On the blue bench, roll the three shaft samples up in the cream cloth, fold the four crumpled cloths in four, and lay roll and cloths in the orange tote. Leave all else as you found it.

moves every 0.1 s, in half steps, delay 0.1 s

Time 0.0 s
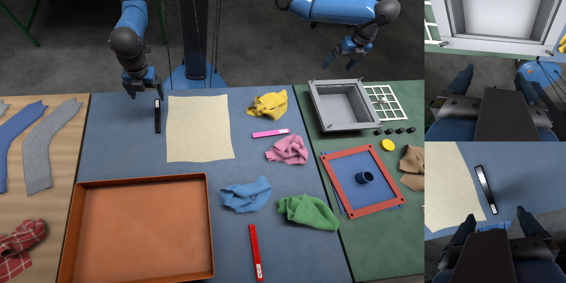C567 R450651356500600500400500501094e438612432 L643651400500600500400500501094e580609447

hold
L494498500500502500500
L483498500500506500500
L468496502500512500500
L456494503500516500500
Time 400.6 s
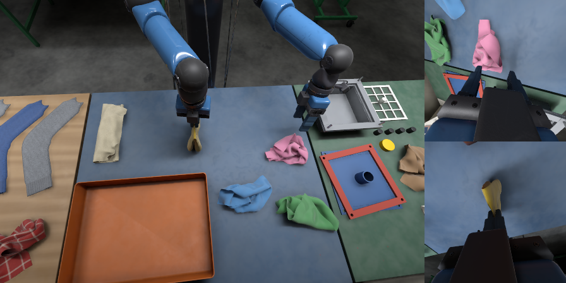C567 R494644325500600500400500505004e456588395 L588647329500595469502531595059e551591418

hold
hold
hold
hold
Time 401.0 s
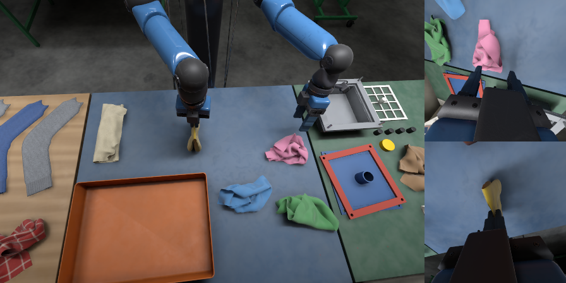C567 R494644325500600500400500505004e456588395 L588647329500595469502531595059e551591418

hold
hold
hold
hold
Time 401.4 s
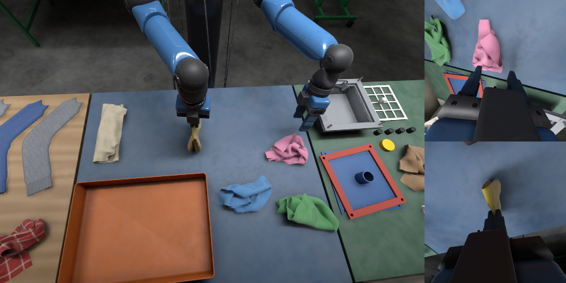C567 R494644325500600500400500505004e456588395 L588647329500595469502531595059e551591418

hold
hold
hold
hold
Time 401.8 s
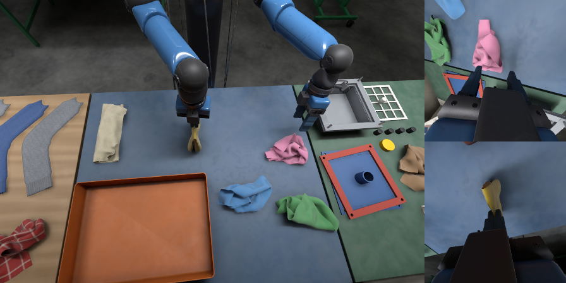C567 R494644325500600500400500505004e456588395 L588647329500595469502531595059e551591418

hold
hold
R497500497498496501500
R491498495498492501500
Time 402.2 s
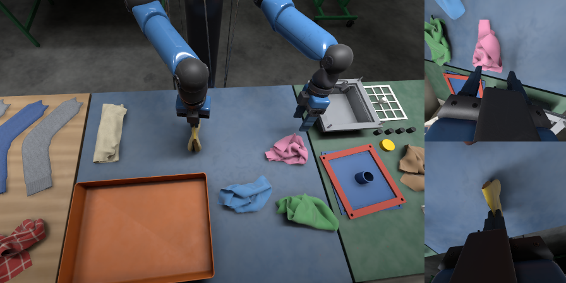C567 R494644325500600500400500505004e456588395 L588647329500595469502531595059e551591418

R486496491498488501500
R480496488498482501500
R473496485498476501500
R467496481496472501500
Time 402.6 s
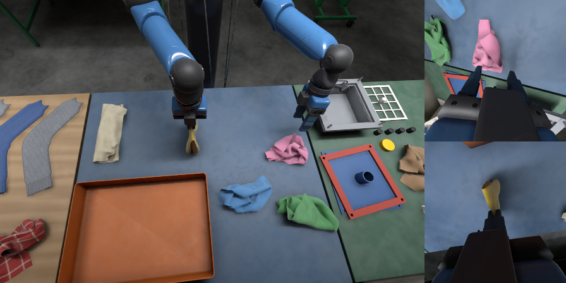C567 R489644323499600498400499491004e455589395 L588647329500595469502531595059e551591418

R467494481496470501500
R467494481496470501500
R466494479494468502500
R466496479495468504500
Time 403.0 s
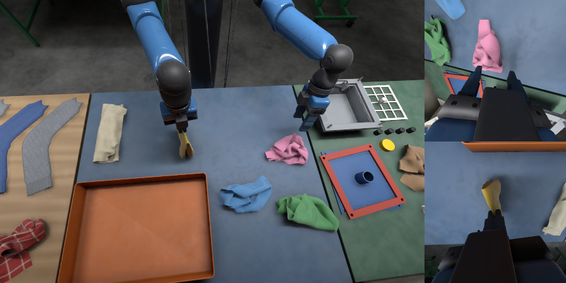C567 R483643319499600496404498471004e453589395 L588647329500595469502531595059e551591418

R467496481497470503500
R467494481496470501500
R466494479496470501500
R466496479496470501500
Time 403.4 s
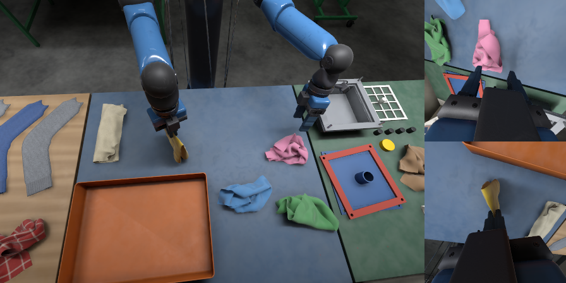C567 R475642314499600492414495449004e452589395 L588647329500595469502531595059e551591418

R466496479495470504500
R466496479495470504500
R468498478495470504500
R468502478495470504500
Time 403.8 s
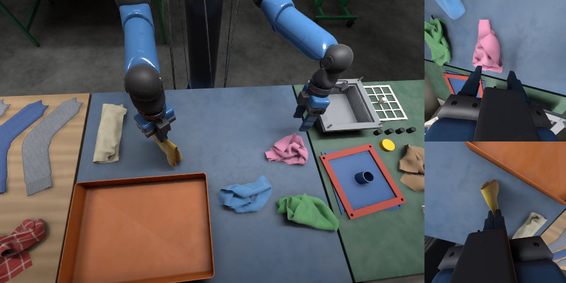C567 R468641310499599489428492431004e450589394 L588647329500595469502531595059e551591418

R467502477495470504500
R468504474495470504500
R469504476494470507500
R469504476494470507500
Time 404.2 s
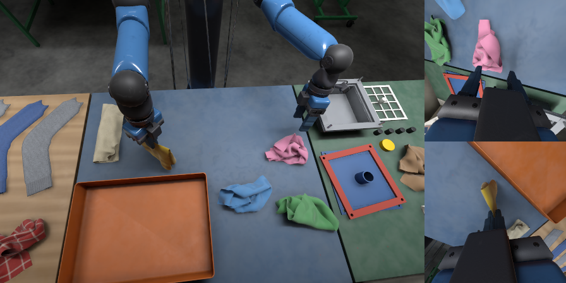C567 R460642304499599485448486416004e449588392 L588647329500595469502531595059e551591418

R467504477496470506500
R467504477496470506500
R469506476494470507500
R468506474493470505500
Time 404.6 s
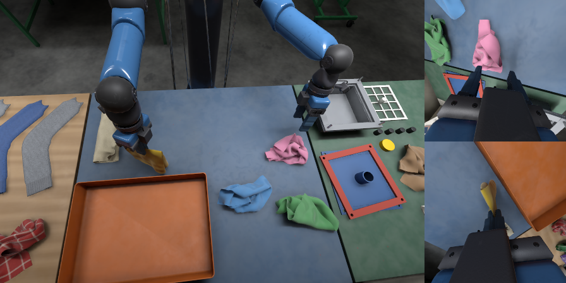C567 R454643299498598482467482407004e448588390 L588647329500595469502531595059e551591418

R468504474493470505500
R469504476494472507500
R473504481496476506500
R479504485497480503500
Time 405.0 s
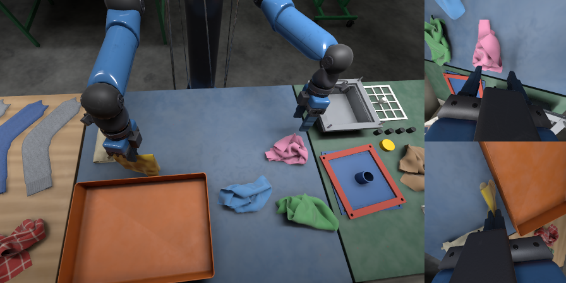C567 R446645293499597477490477403004e446587387 L588647329500595469502531595059e551591418

R485502489497484503500
R489500494499490503500
R496502500498496501500
R500506506
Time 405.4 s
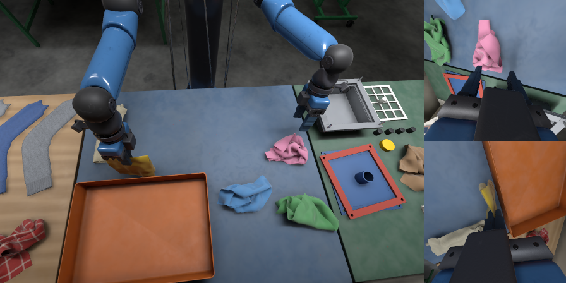C567 R444645291499597476498476403004e445586386 L588647329500595469502531595059e551591418

R501510514496500500500
R500512517
R501518525496500500500
R500520528492498501500
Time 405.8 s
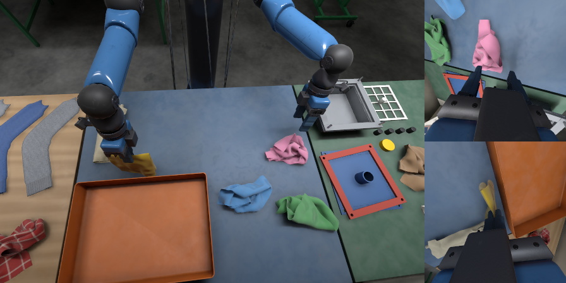C567 R444648295500596473498473404004e445588391 L588647329500595469502531595059e551591418

R500520532489498500500
R501518534489500500500
R501518534489500500500
R500516532487500501500
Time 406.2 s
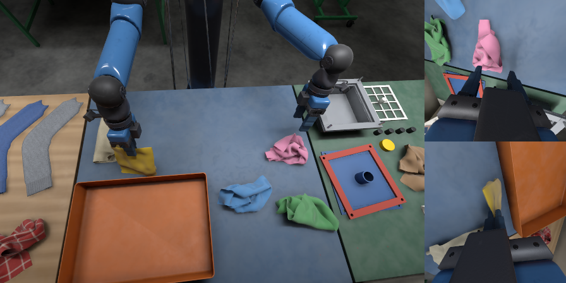C567 R444652302499594466499466406004e445590400 L588647329500595469502531595059e551591418

R500518532487500501500
R502520532487500501500
R501520530485500500500
R499522530485500500500
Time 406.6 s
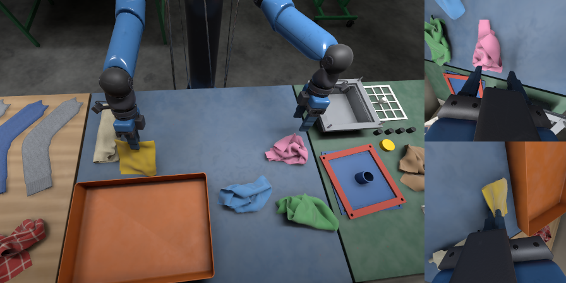C567 R444656308499591457499457409004e445591411 L588647329500595469502531595059e551591418

R499522530485500500500
R500522528485500500500
R500522528486500501500
R500524528486500501500
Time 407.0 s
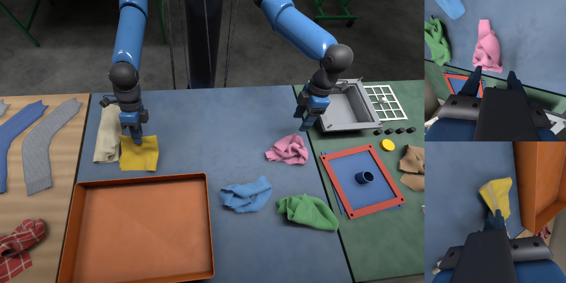C567 R444661315499585448499448415004e446591422 L588647329500595469502531595059e551591418

R500524528483500500500
R500524528483500500500
R500524526483500500500
R499524524483500500500
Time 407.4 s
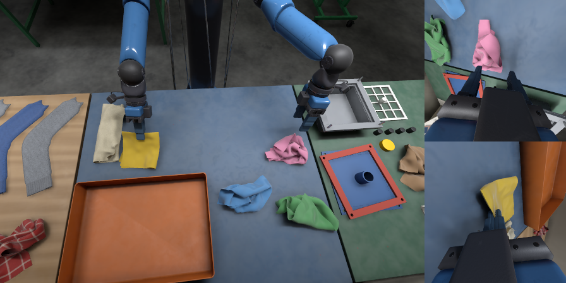C567 R444667321499578438499438422004e446590430 L588647329500595469502531595059e551591418

R499522520485500500500
R500518515489500500500
R500514511492500501500
R501508508
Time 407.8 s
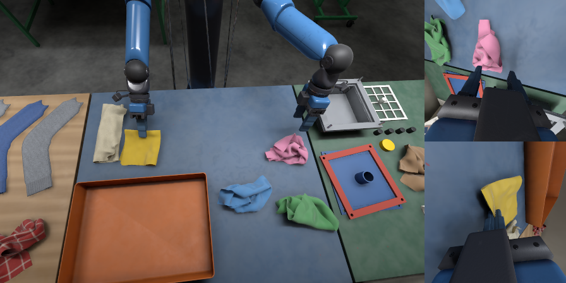C567 R444671325498571430499430429004e446589435 L588647329500595469502531595059e551591418

R501502504497500499500
hold
R500500500
hold
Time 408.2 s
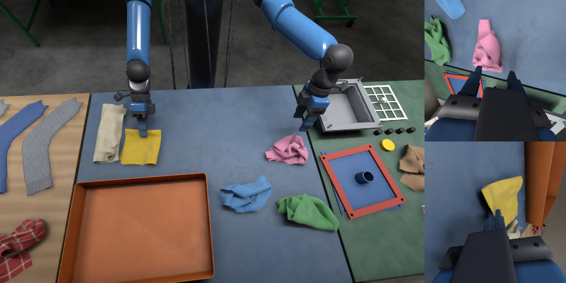C567 R444672326499571429499429429004e446588435 L588647329500595469502531595059e551591418

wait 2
R500498500500500500510
hold
R499498498500500500518
R500494494
R499490492
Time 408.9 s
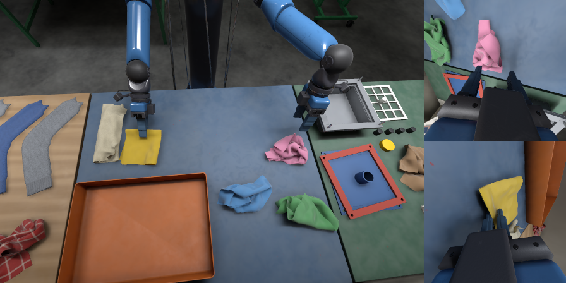C567 R444672325499571429499429429018e446589435 L588647329500595469502531595059e551591418

R500492504
R500496517
R500496528
R500494532
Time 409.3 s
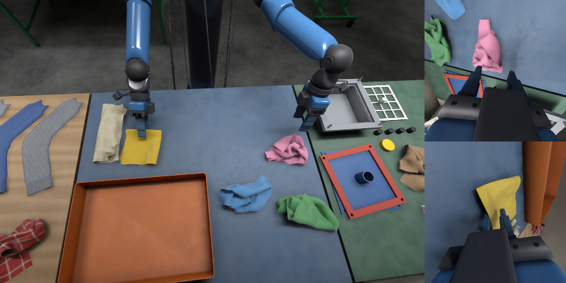C567 R444670326499571429499429429022e446588437 L588647329500595469502531595059e551591418

R501492536
R501490536
R500492522
hold
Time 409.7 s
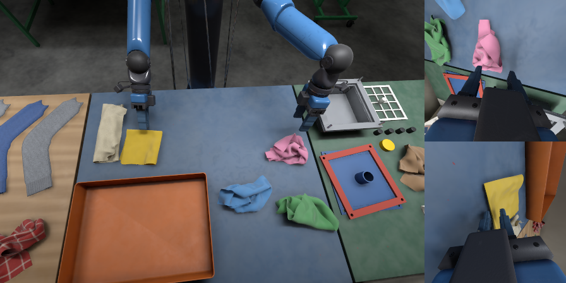C567 R444669334499571429499429429022e446586444 L588647329500595469502531595059e551591418

hold
R500494500504498499500 L502500499501496502500
R501484504507496495500 L502500499499492503500
R502470506510494492500 L502500499500486504500
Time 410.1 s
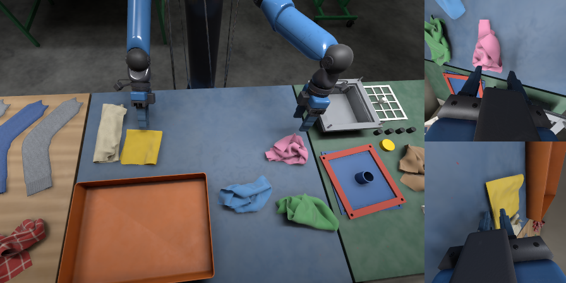C567 R444668334500571430499430429022e446586445 L588647329500595469500531595059e551591418

R503460507515492490500 L502500499499480507500
R507452506519490482500 L503500497499472509500
R512452504518492475505 L504502494500468511497
R514460499516496470500 L504502494499466513500
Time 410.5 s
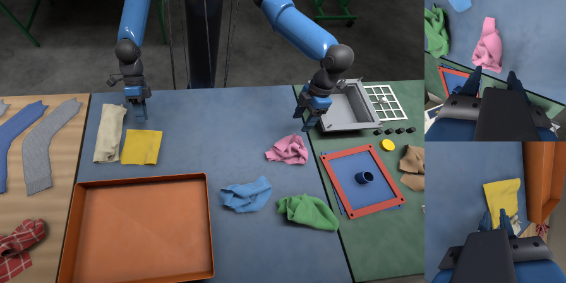C567 R445660336510578438497438422022e450585446 L589647329500595468484531594059e551591418

R515472494512500465508 L504500494499466513500
R516478491509502464500 L504500494498466512500
R517478493509502464509 L505500496500466511500
R516478491509502464500 L503502497500466511500
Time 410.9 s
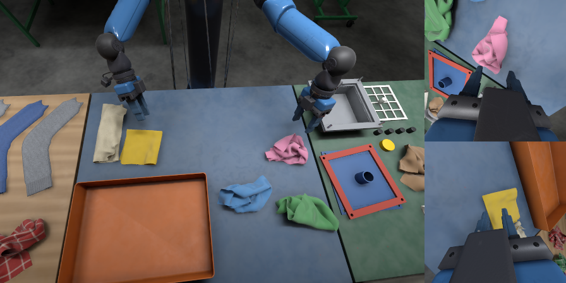C567 R449653335530578446484448416030e454586441 L590647327499595467458529586056e551591416

R516478491509502464504 L505502496498466512496
R516476491509504464500 L505502496499466513500
R514476492510504466503 L505500496499466513500
R514476492510502466500 L505500496499466513500
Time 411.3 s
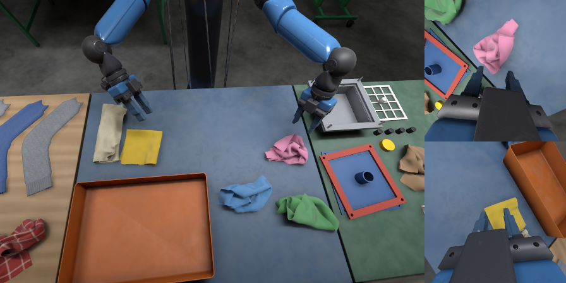C567 R453647333552570450467462413040e454589433 L591648326499594467432524569052e552591415

R514474492509502464503 L505502496499466513500
R514474492509502464500 L503502497499466513500
R514474492508504467504 L504504499499466513496
R516474491508504467500 L504504499499466513500
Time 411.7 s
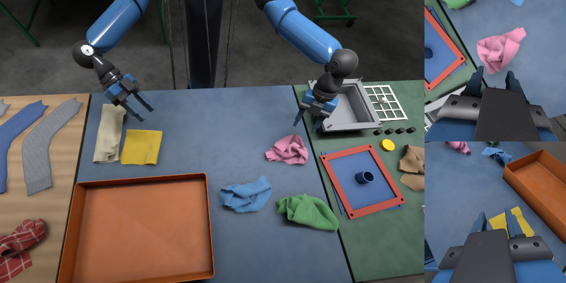C567 R456641331568557454458479412047e452590427 L592648326498594465414516549052e552591415

R513474490510502466500 L504504500497466514495
R510478492507502469500 L504504500497466514500
R509484494506502476503 L504504500497468514500
R507488497504502483500 L504504499498468516500
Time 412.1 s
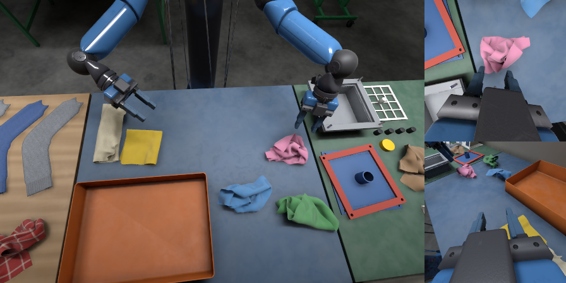C567 R458637330578544455453493412047e451590423 L593649326497593463404508527047e552591415

R504490499502500488500 L503504501498468516500
R502496499502500495500 L504504500498468516497
L504506500498466516496
R500500500500500500500 L504506500497466514500
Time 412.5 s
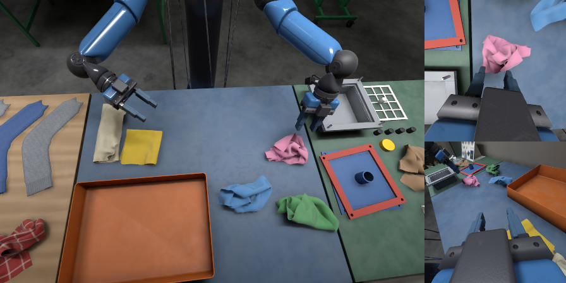C567 R459635329581538455452500412050e450591422 L594650325495592460400495500043e552591415

L503506503497468514500
L504504500496468517500
R500498500 L504504500496468517497
L504506500498468516500
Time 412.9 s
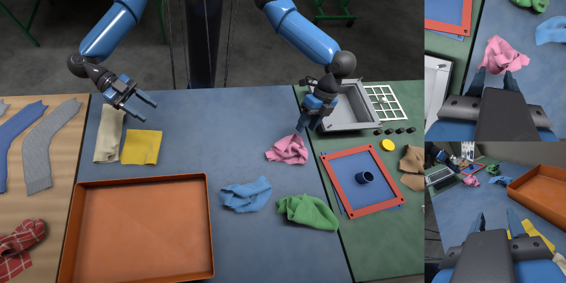C567 R459635329581537455452500412050e450591422 L594651326495590457404484478043e551591416

L504508500496468517500
L504508500496468517500
L503508503496468517497
L505508502494470517500
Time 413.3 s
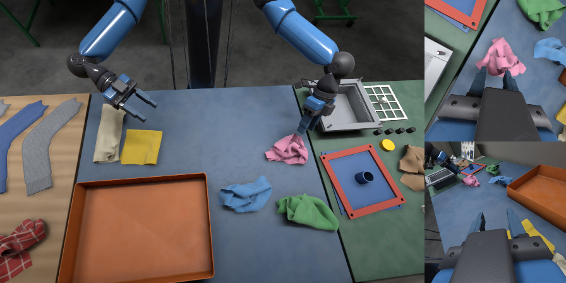C567 R459635329581538455452500412050e450591422 L595653326494589454415472456040e551591416

L505510502493470520500
L505510502493470520500
L503510503493470520496
L503512503493470520500
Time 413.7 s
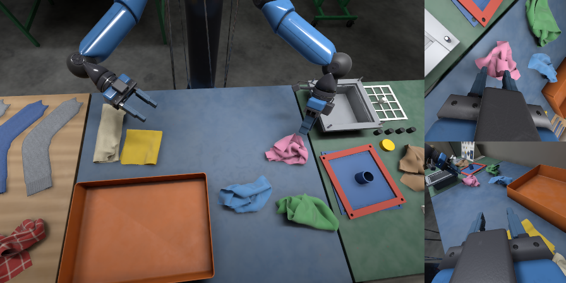C567 R459635329581538455452500412050e450591422 L596655326493585448432458440037e550591417

L505512502493470520500
L505510502492472518500
L506512504490472519497
L505514507488472520500
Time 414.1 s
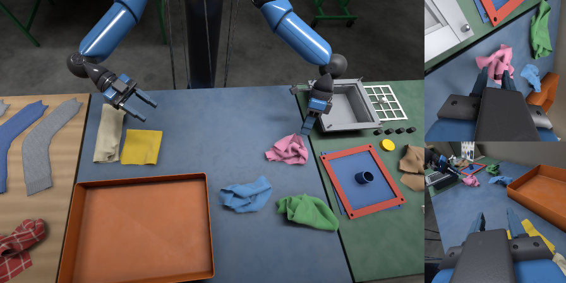C567 R459635329581538455452500412050e450591422 L597658327493581442455445430033e549591418

L503518507487474520500
L502522510482478520500
L501524514478480520500
L501522514479482517500
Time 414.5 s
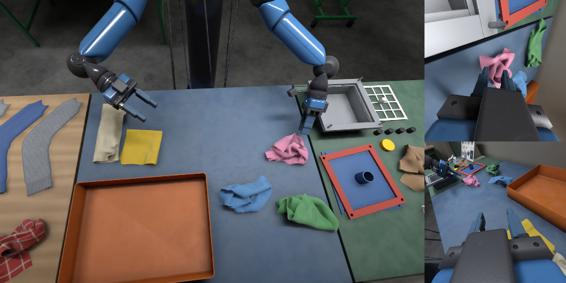C567 R459635329581538455452500412050e450591422 L598662328493573432478433429030e547591418

L502516510484486513500
L500510506488492509500
L500508504491494506500
hold
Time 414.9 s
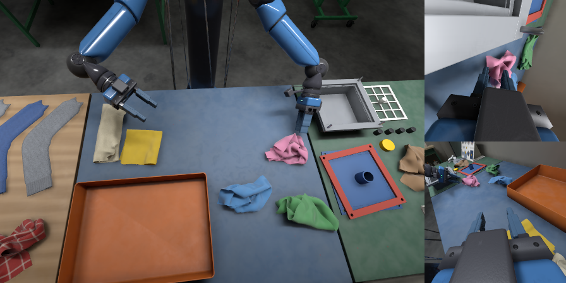C567 R459635329581538455452500412050e450591422 L598666331493563423493422437030e546591418

hold
hold
L496500500500502500500
L491502499500504500503
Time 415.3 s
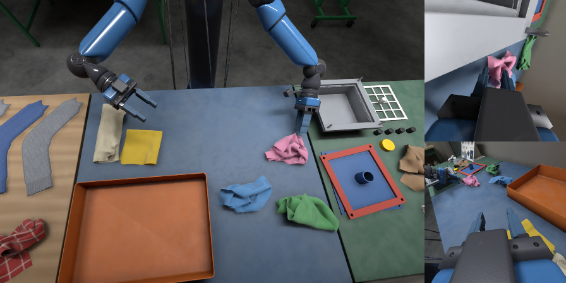C567 R459635329581538455452500412050e450591422 L598666331493561421495421439030e546591418

L487502499500506500500
L481502497500508500506
L474504493500510500500
L468506491500512500500
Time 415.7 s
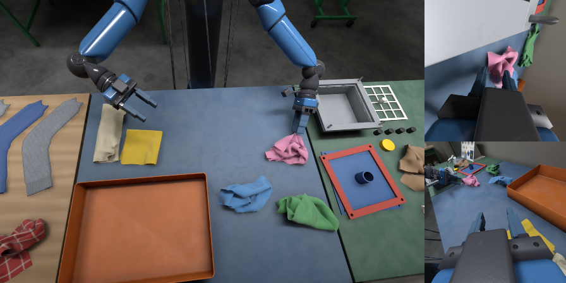C567 R459635329581538455452500412050e450591422 L595667330489562422492421439036e546591418

L474508484500508500500
L482510477500504500500
L488508470
L492504469
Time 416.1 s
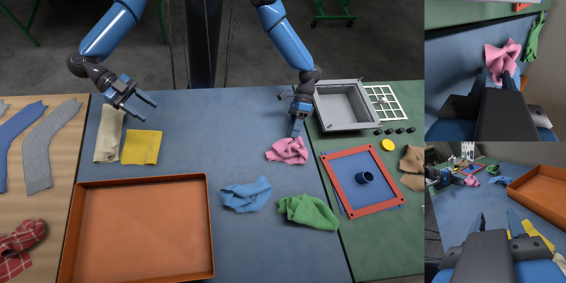C567 R459635329581538455452500412050e450591422 L590669326485562423488421440036e548591418

L496502474
L498500479
L497500486
L498500490
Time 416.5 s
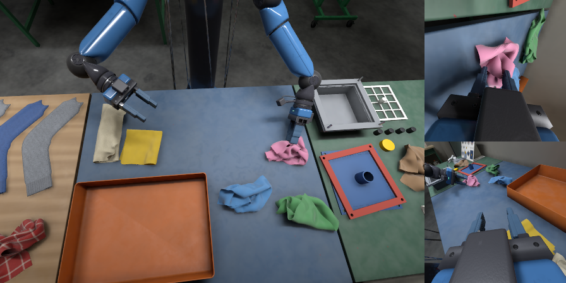C567 R459635329581538455452500412050e450591422 L589669320485562423488421440036e551591416

hold
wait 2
L500498500500500500490
L500498500500500500490
L500500500500500500490
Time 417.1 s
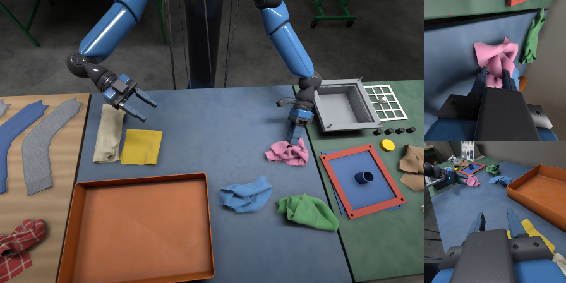C567 R459635329581538455452500412050e450591422 L589669320485562423488421440036e551591415

hold
L500500500500500500497
hold
hold
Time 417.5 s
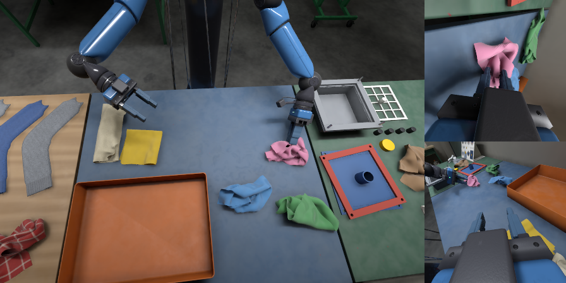C567 R459635329581538455452500412050e450591422 L588669320485562423488421440024e551591415

hold
L500500500500500500490
hold
L500498500500500500497
hold
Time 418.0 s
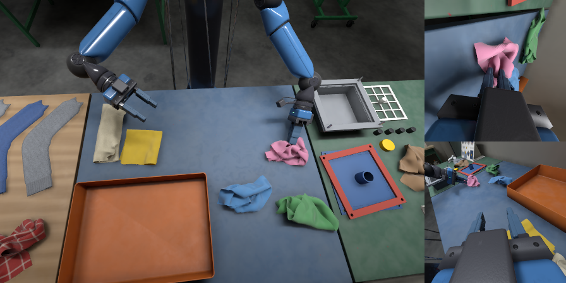C567 R459635329581538455452500412050e450591422 L588669320485562423488421440011e551591415

hold
hold
L500500500500500500495
L500500500500500500495
hold
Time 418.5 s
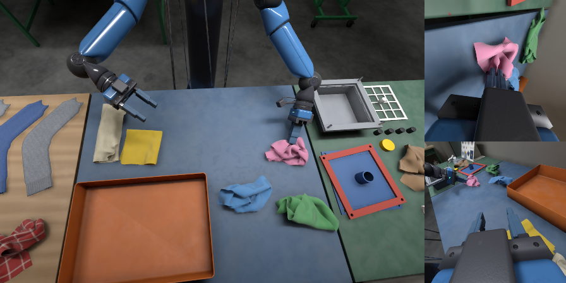C567 R459635329581538455452500412050e450591422 L588669320485562423488421439004e551591415

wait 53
L497492499501502497500
L495482498503506492500
L491470495504510490500
L486458493507512486500
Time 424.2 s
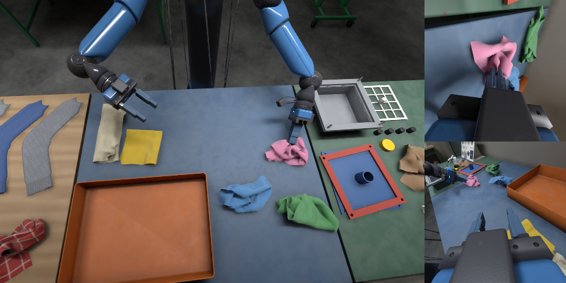C567 R459635329581538455452500412050e450591422 L588667319485563424484423439004e550591417

L480446488510516481500
L480436487510520477500
L476434488509522475500
L475440491507524475500
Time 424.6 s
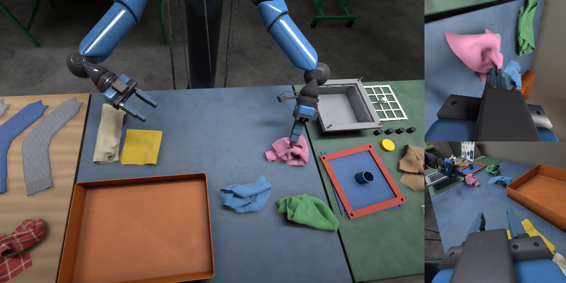C567 R459635329581538455452500412050e450591422 L584656317486570430467430437004e548591420

L473446491503526475500
L474452493499526477500
L473458496497526477500
L471460499497526477500
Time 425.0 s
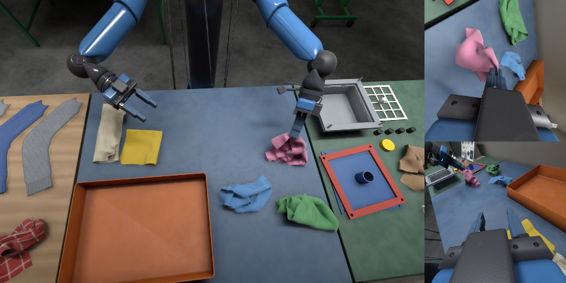C567 R459635329581538455452500412050e450591422 L579644315487575435443440443004e548590423

L471460499497526477500
L471460497496528478500
L471460497496528478500
L471460499497526477500
